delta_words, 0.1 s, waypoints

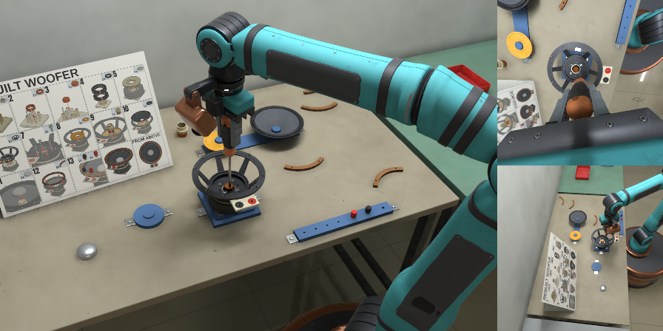R -23 672 859, 3 100 2, 67 -1 -74, 33. Camera 901, 2 66 75, 100 -3 0

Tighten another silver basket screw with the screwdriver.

R left 5 up 1 near 3 ccw 19 close 10
